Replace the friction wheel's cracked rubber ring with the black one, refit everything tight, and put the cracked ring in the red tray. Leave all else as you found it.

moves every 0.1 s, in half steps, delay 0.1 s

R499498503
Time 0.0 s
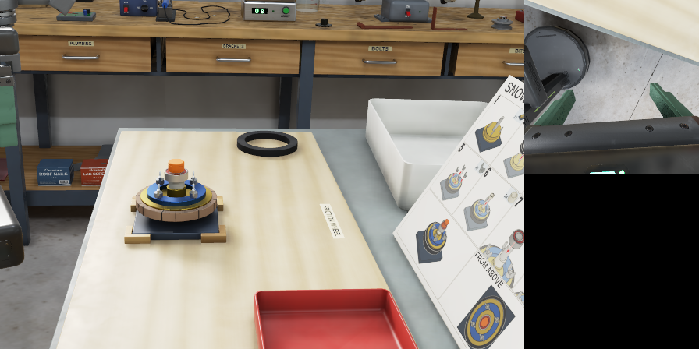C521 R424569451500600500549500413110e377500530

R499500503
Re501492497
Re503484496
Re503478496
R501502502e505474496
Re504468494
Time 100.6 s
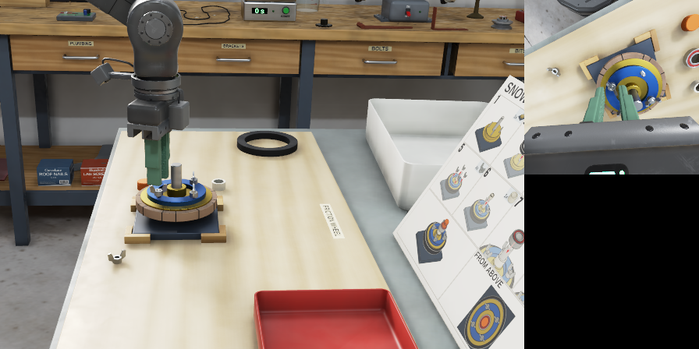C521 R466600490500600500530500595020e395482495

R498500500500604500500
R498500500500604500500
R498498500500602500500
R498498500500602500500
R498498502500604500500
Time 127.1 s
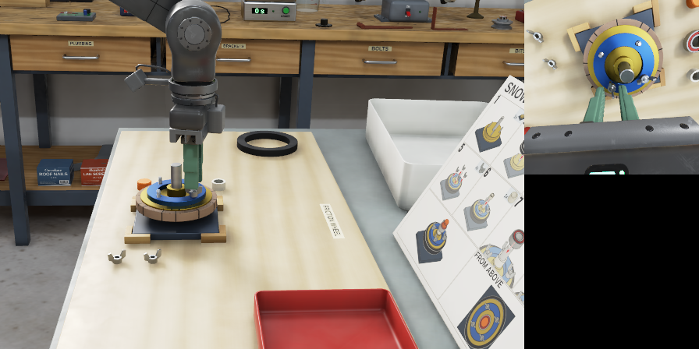C521 R479601492500600500514500599020e406487496

R498500500500600500500
R498500500500602500500
R498500500500604500500
R498498500500604500500
R498498500500602500500
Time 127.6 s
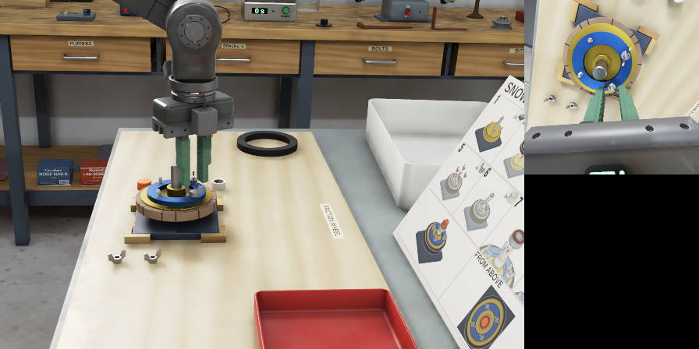C521 R479601492500600500589500546020e405487496

R498498500500602500500
R498500500500604500500
R496498499500604500500
R496498499500602500500
R498498500500602500500
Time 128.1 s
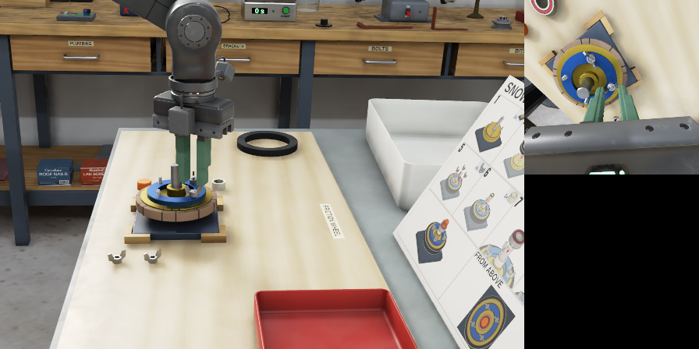C521 R479601492500600500588500453020e405487496

R500500502500604500500
R498500502500604500500
R498498500500604500500
R498498500500602500500
R498498500500602500500
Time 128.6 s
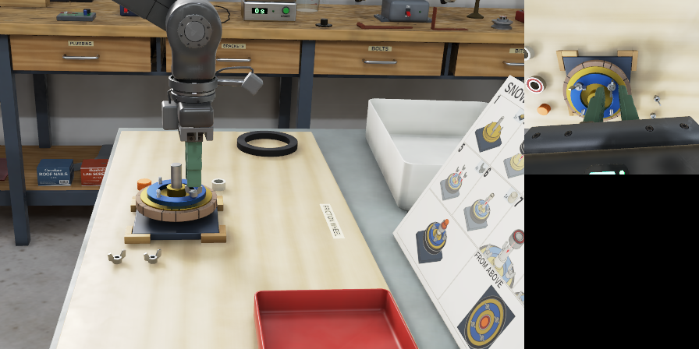C521 R479601492500600500510500400020e405487496

R498498500500604500500
R498498500500604500500
R498498500500602500500
R498498500500602498500
R498500500500604498500
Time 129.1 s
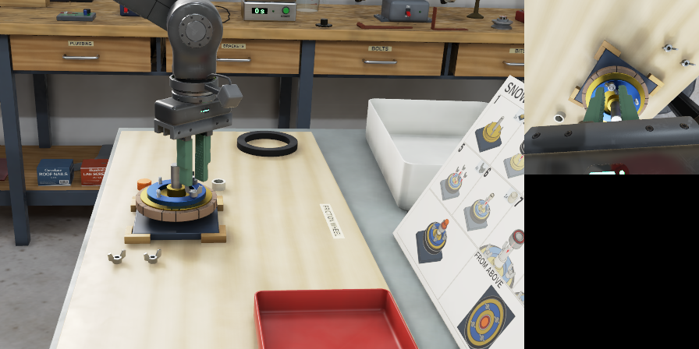C521 R479601492500600500430500429020e405487496

R496500499500604500500
R498498500500604500500
R498498500500604498500
R498498500500602498500
R498498500500602500500
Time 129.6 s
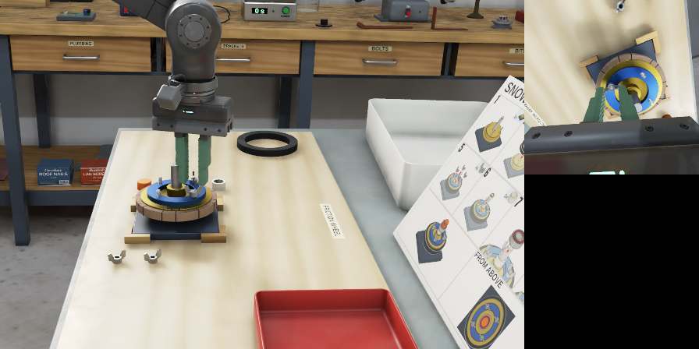C521 R479601492500600500404500528020e405487496

R498498500500604500500
R498500500500604500500
R498498500500596500500
R498498500500560500500
hold
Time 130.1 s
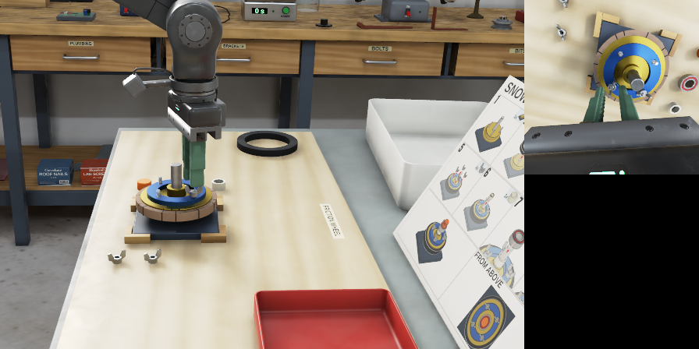C521 R479601492500600500464500593020e405487496

hold
hold
R498514500
R498528502
R498526502
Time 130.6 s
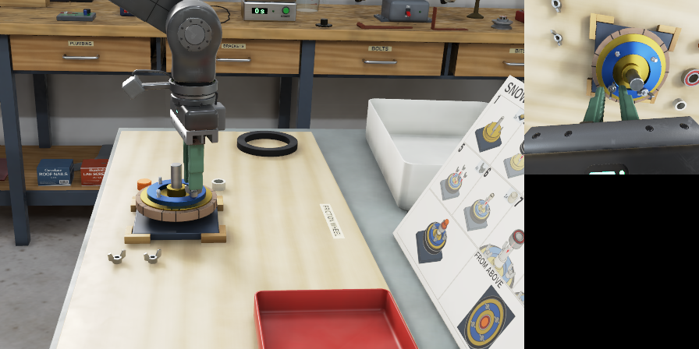C521 R479603492500600500467500594020e406487496

R498512500
R498504500500500498500
hold
hold
R498498500500500500480
hold
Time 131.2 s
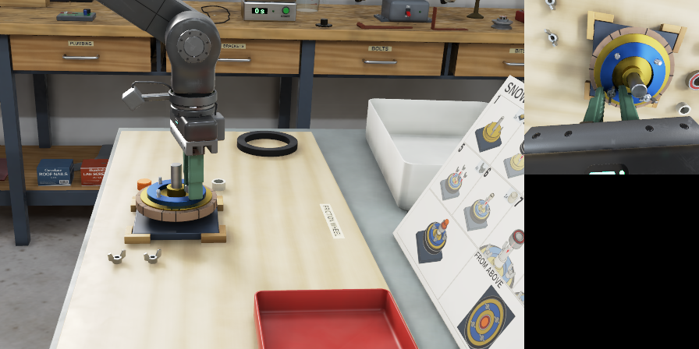C521 R479606492500600500467500594020e408488497

hold
hold
R498498500500494500500
R498498500500456500500
R498498500500416500500
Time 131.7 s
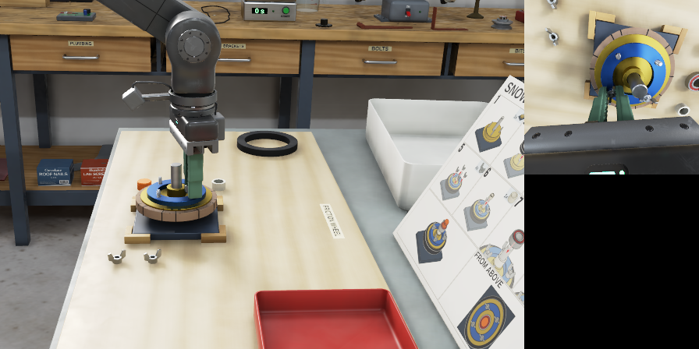C521 R479606492500600500461500592011e408488497

R498498500500400500500
R498498500500396500500
R498498500500396500500
R498498500500396500500
R498498500500396500500
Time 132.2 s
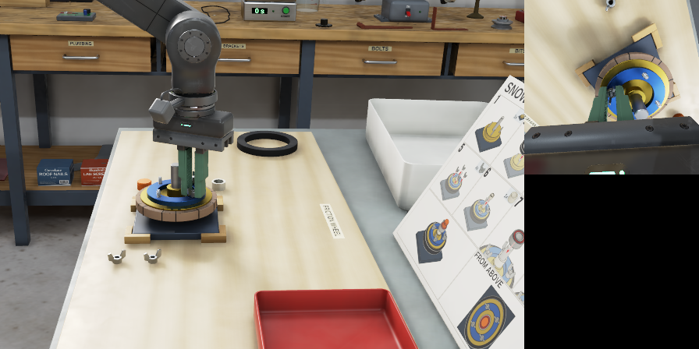C521 R479606492500600500402500522011e408488497

R498498502500394500500
R498498502500394500500
R498498502500396500500
R496498499500396500500
R496498499500396500500
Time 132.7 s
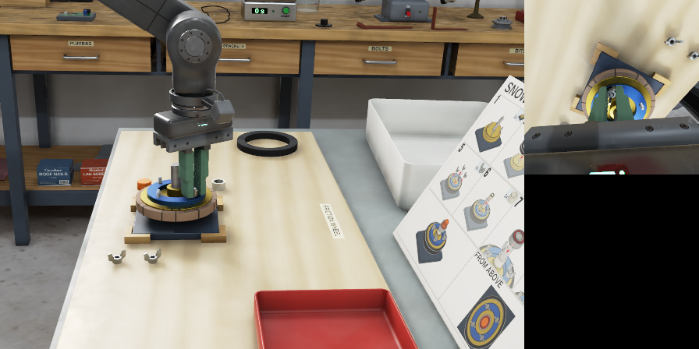C521 R479606492500600500428500431011e408488497

R496498499500396500500
R496498499500396500500
R496498499500394500500
R496498499500394500500
R496498499500396502500
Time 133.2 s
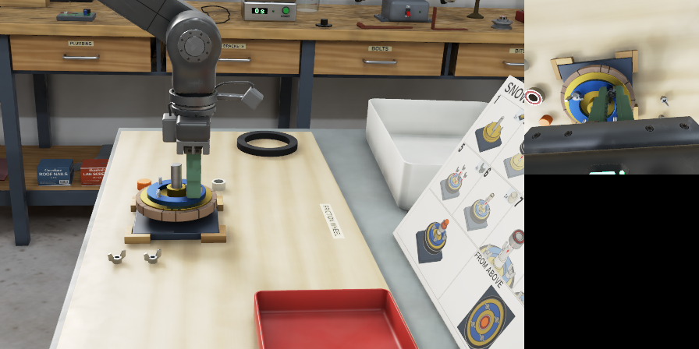C521 R479606492500600500519500402011e408488497

R496498499500396502500
R496498499500396500500
R496498499500396500500
R496498499500396500500
R496498499500394500500
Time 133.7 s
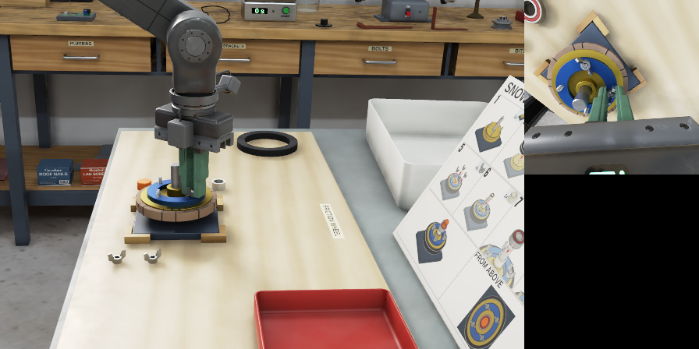C521 R479606492500600500592500461011e408488497

R496498497500394500500
R496498497500396500500
R498498498500396500500
R498498498498396500500
R498498498500396500500
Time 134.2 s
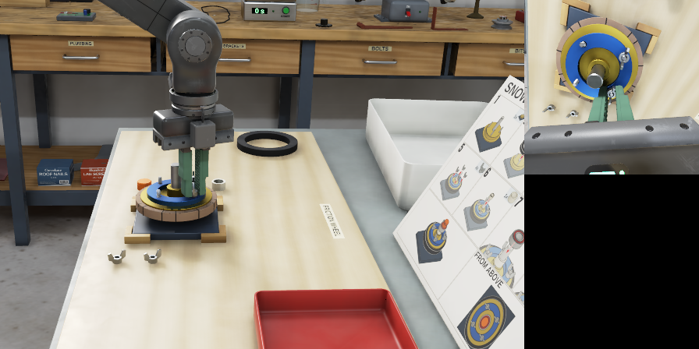C521 R479606492500600500583500556011e408488497

R498498500500396500500
R498498500500394500500
R498498500500402498510
R498498500500440498509
R498498500500478500500
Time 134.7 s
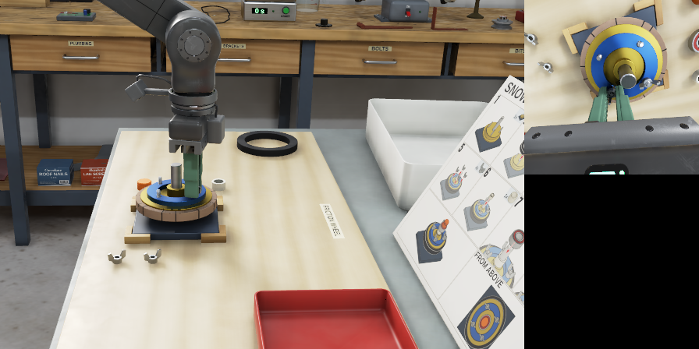C521 R479606492500600500505500600011e408488497

hold
hold
hold
R498496500500502500500
R498478500500508500500
R498464500500520500500
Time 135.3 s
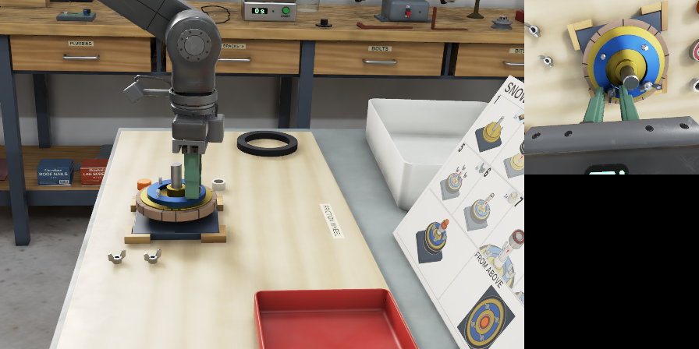C521 R479606492500600500501500600020e408488497

R498472500500552500500
R498490500500584500500
R500498500500598500500
R498500500500600500500
R498500500500600500500
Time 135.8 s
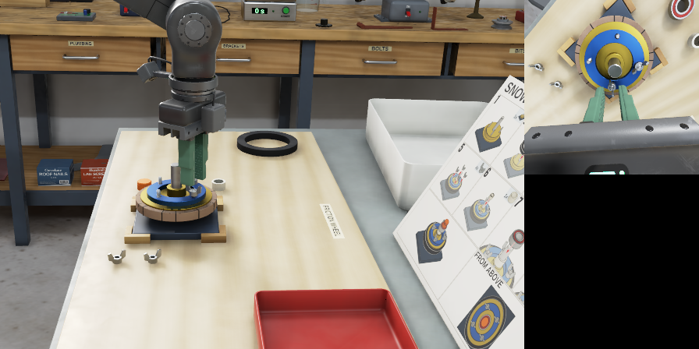C521 R479601492500600500555500584020e405487496

R498498500500600500500
R498498500500600500500
R496498499500600500500
R496500499500600500500
R498498500500600500500
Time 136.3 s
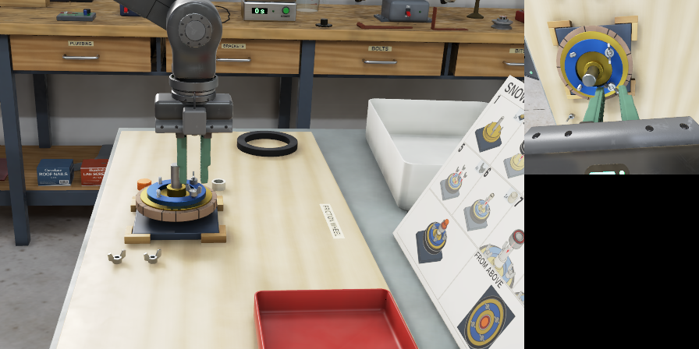C521 R479601492500600500599500514020e405487496

R498498500500600500500
R498498500500600500500
R498498500500600500500
R498500500500600500500
R498500500500600500500
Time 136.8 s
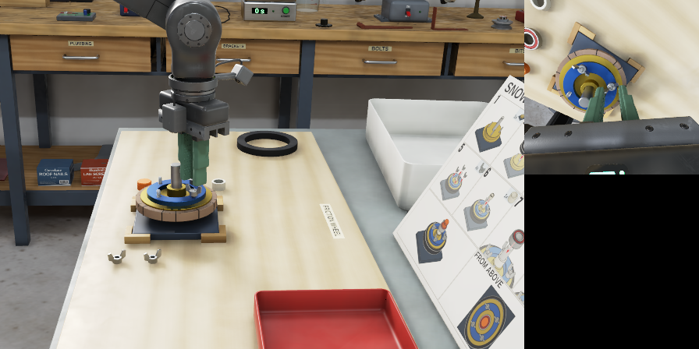C521 R479601492500600500562500421020e405487496

R498498502500600500500
R498498502500600500500
R498498500500600500500
R498498500500598500500
R498498500500592500500
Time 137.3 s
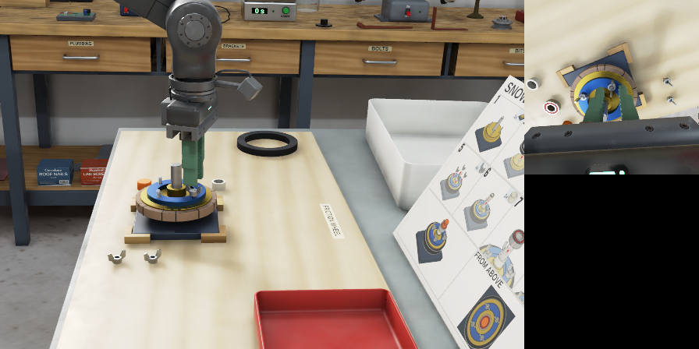C521 R479601492500600500472500404020e405487496

R498498500500558500500
hold
hold
R498500500500500500500
hold
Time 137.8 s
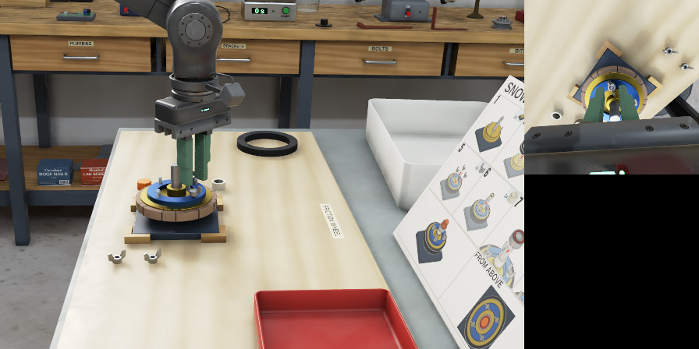C521 R479601492500600500434500425020e405487496

hold
R496512499500504498500
R496526499500508498500
R498524500
R500514500
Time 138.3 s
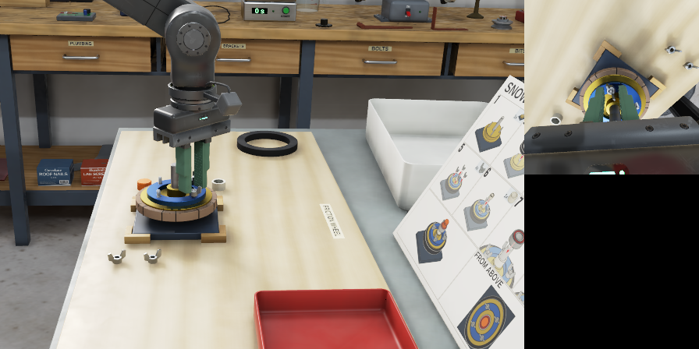C521 R479605492500600500431500428020e406487497

hold
hold
R498498502500500500480
hold
R498500500
hold
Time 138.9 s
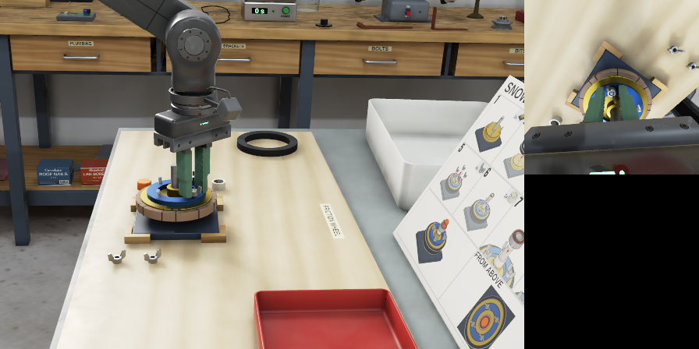C521 R479606492500600500431500428020e408488497

hold
hold
R498498500500492500500
R498498500500456500500
R498498500500420500500
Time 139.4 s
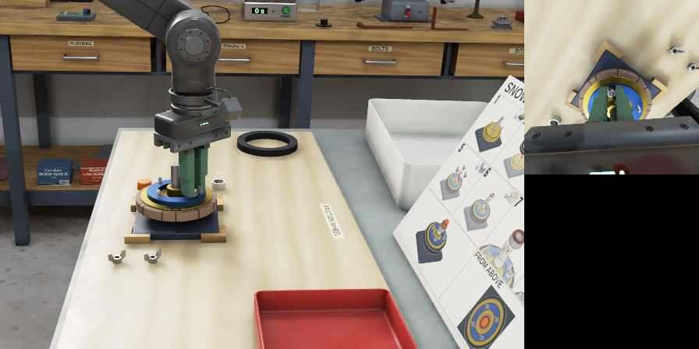C521 R479606492500600500433500426011e408488497

R498498500500402500500
R498498500500398500500
R498498500500396500500
R498498500500396500500
R498498500500398500500
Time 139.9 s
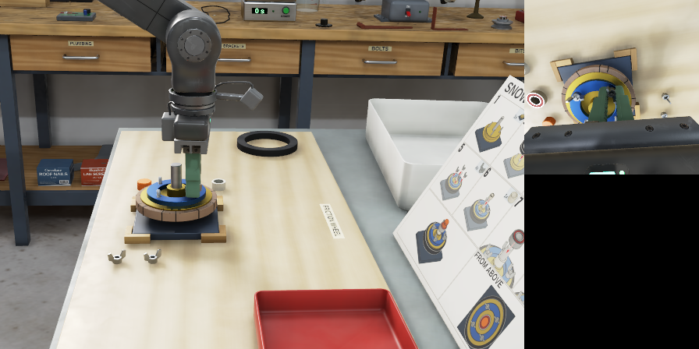C521 R479606492500600500514500401011e408488497

R498498500500398500500
R498498500500398500500
R498498500500398500500
R498498500500396500500
R498498500500396500500
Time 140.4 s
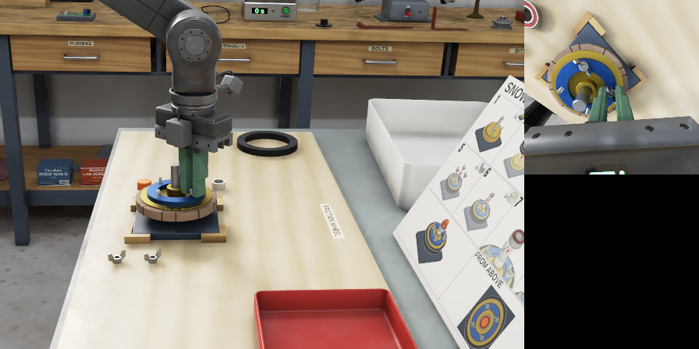C521 R479606492500600500585500447011e408488497

R498498500500398500500
R498498500500398500500
R498498500500396500500
R498498500500396500500
R498498500500398500500
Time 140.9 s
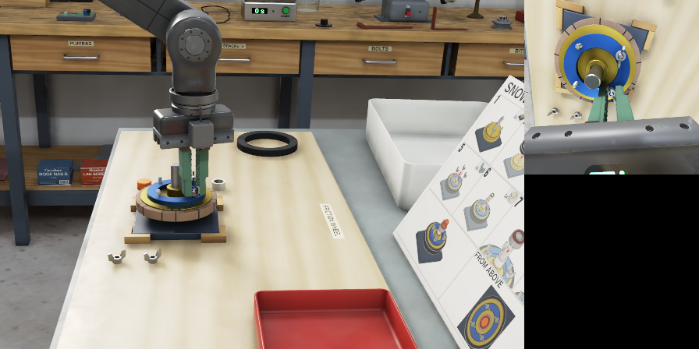C521 R479606492500600500587500549011e408488497

R498498500500398500500
R496498499500398500500
R496498499500404500510
R496498499500440500509
R496498499500478500500
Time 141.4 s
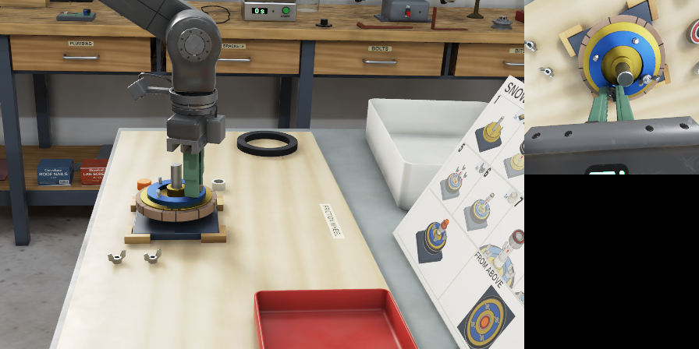C521 R479606492500600500511500599011e408488497

hold
R498498500
hold
R500496500500502500500
R498478500500508500500
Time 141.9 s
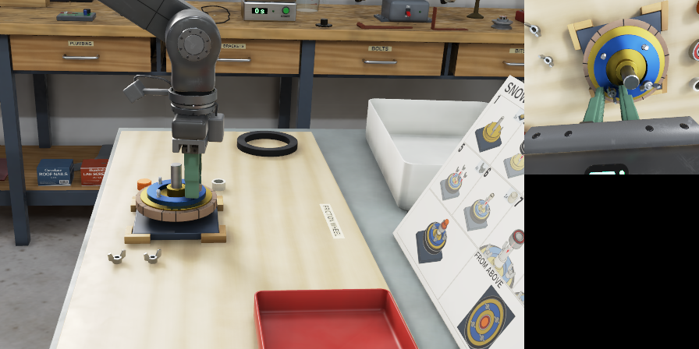C521 R479606492500600500501500600020e407488497

R498464500500522500500
R498472500500554500500
R498490500500586500500
R498500500500600500500
R498500500500602500500
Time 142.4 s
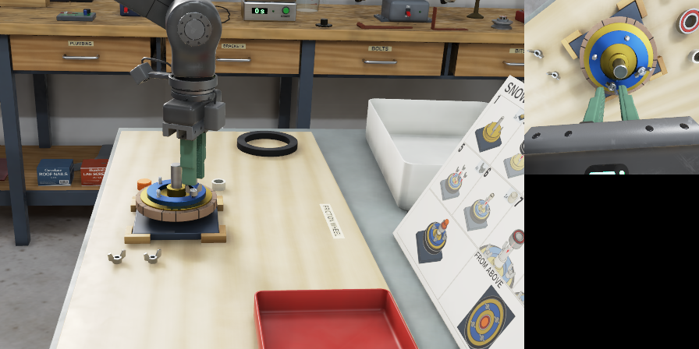C521 R479600492500600500539500592020e405487496

R498498500500604500500
R498498500500604500500
R498498502500602500500
R498498502500602500500
R498498500500604500500
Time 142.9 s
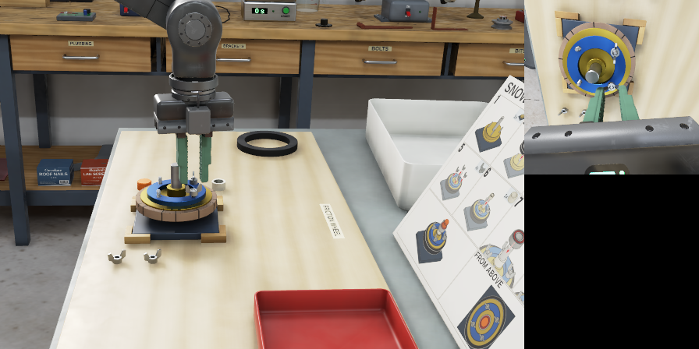C521 R479600492500600500598500519020e405487496

R496500499500604500500
R496500499500604500500
R498498500500602500500
R498498500500602500500
R498498500500604500500
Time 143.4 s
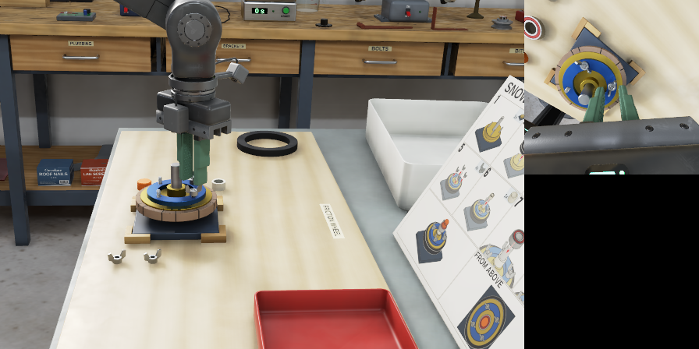C521 R479601492500600500577500436020e405487496

R498498500500604500500
R498498500500604500500
R498500500500602500500
R498500500500602500500
R498498500500604500500
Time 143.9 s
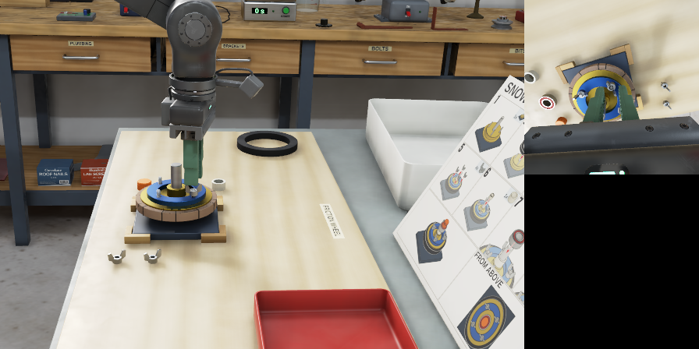C521 R479601492500600500481500402020e405487496

R498498500500604500500
R498498500500602498500
R498498500500602498500
R498498502500604500500
R498498502500604500500
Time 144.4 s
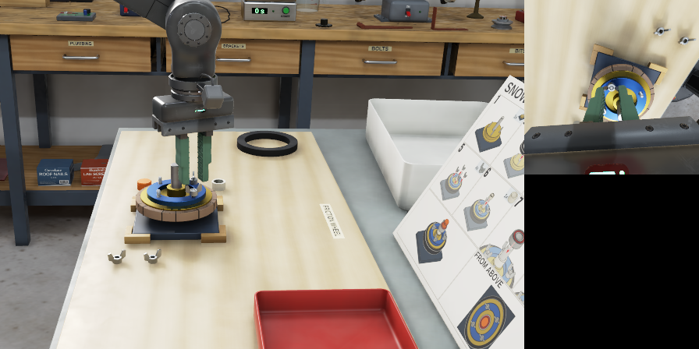C521 R479600492500600500408500461020e405486496

R498500500500604500500
R498498500500602498500
R498498500500602498500
R496498499500604500500
R498500500500604500500
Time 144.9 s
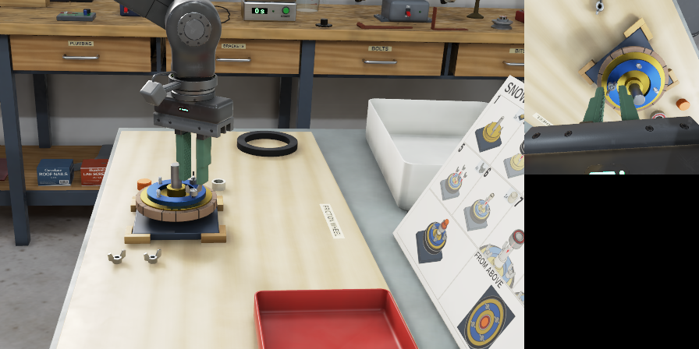C521 R479600492501600500416501554020e405486496

R498500500500596500500
R498498500500560500500
hold
hold
hold
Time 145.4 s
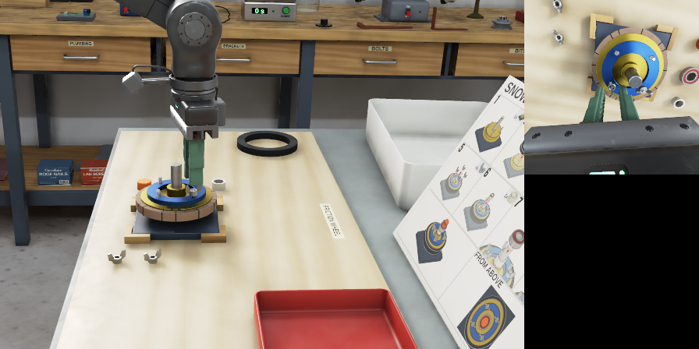C521 R479601492500600500467500594020e405487496

R498514500
R496528499
R498526500
R498514500
hold
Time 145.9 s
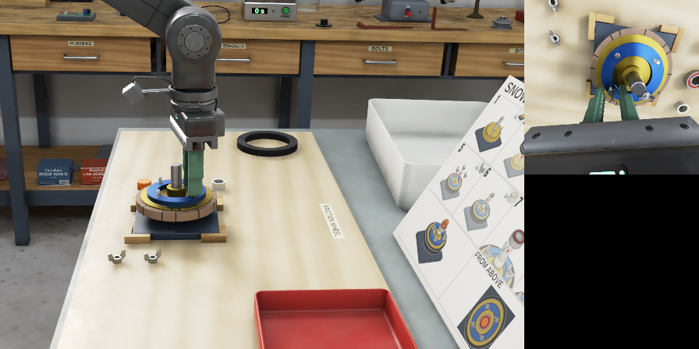C521 R479605492500600500467500594020e407488497

hold
R498498500500500500480
hold
hold
hold
hold
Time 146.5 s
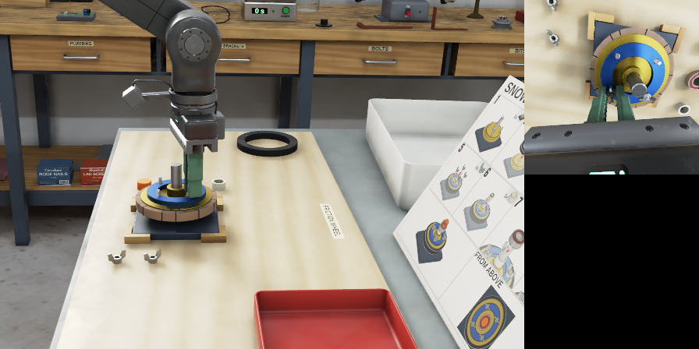C521 R479606492500600500467500594012e408488497

hold
R498500500500494498500
R498500500500456500500
R498500500500414500500
R498498500500396500500
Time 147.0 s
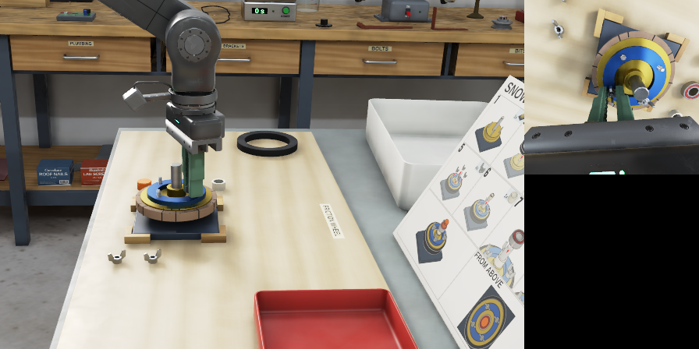C521 R479606492500600500446500584012e408488497

R498498502500392500500
R498498502500392500500
R498498502500392500500
R498498502500392500500
R498498502500394500500
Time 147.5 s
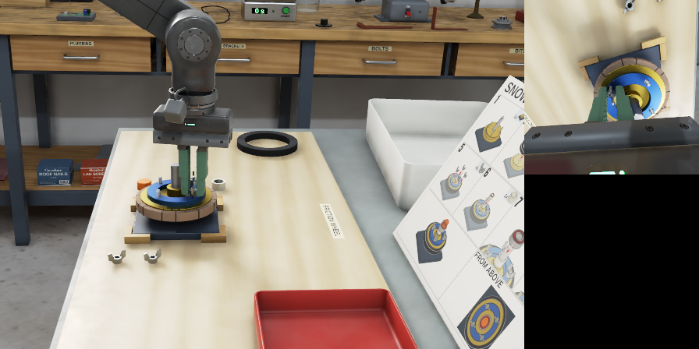C521 R479606492500600500400500499012e407488497

R498498502500394500500
R496498501502392500500
R496498501502392500500
R496498501500392500500
R496498501500392500500
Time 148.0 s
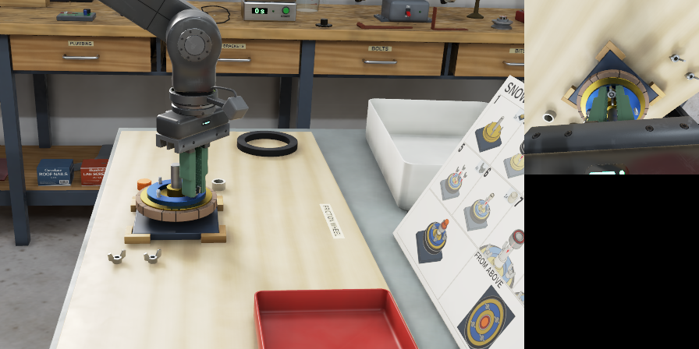C521 R479606492500600500440500420012e407488497

R496498501500392500500
R496498501500394500500
R496498499500394500500
R496496499500392502500
R496496499500392502500
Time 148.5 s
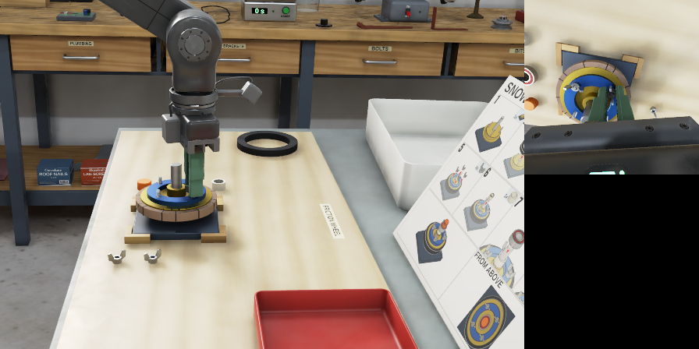C521 R479606492500600500545500411012e408488497

R496496499500392500500
R496496499500392500500
R496496499500392500500
R496496499500392500500
R496496499500392500500
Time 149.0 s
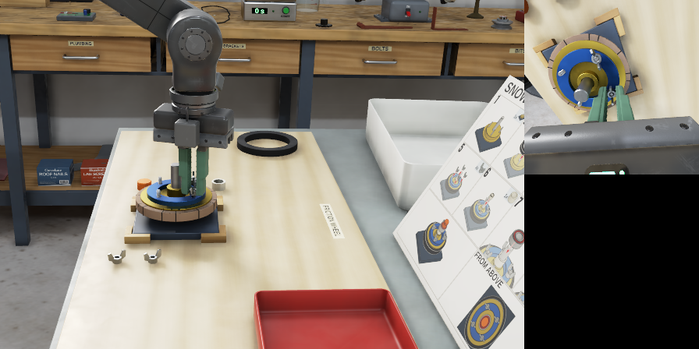C521 R479606492500600500600500492012e408488497

R496496497500400500500
R498496498500438500500
hold
hold
hold
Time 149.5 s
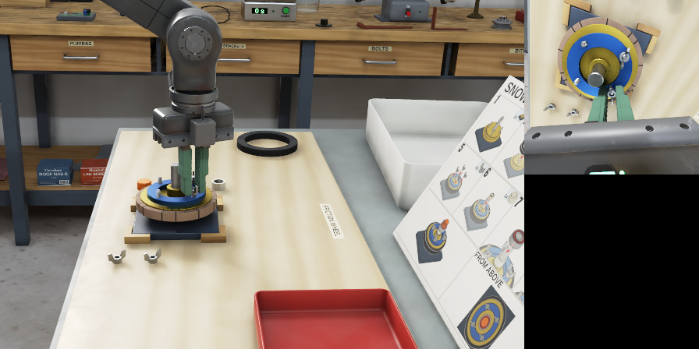C521 R479605492500600500588500548012e407488497

R498486500
R498472500
R498452500
R497442495500506500500
R499448477500536500500
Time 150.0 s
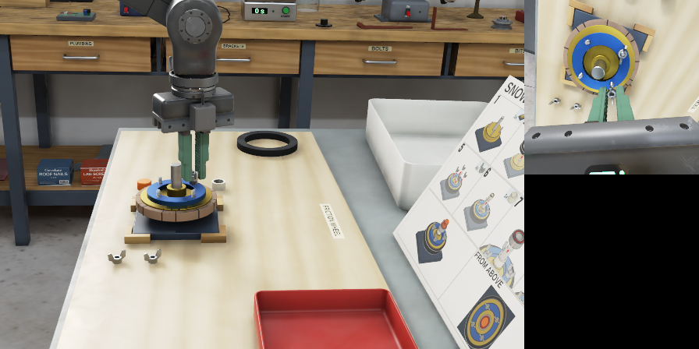C521 R479599492500600500588500548012e404486496

R501464457500568500500
R501482447500584500500
R501494445500590500500
R501500445500590500500
R499502445500590500500
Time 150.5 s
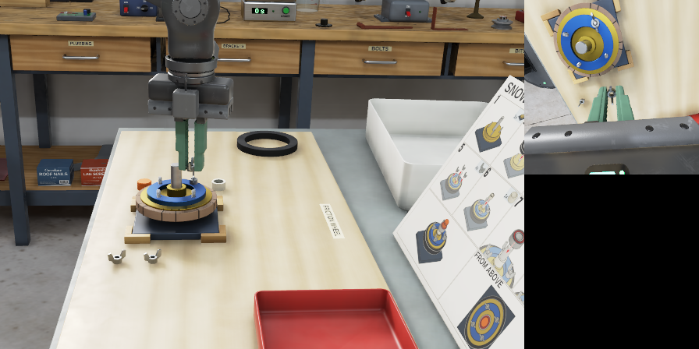C521 R480591479500600500598500481012e401484492

R499512447498590500500
R500528449498586500500
R500558461500566500500
R499582475500542500500
R498590489500520500500
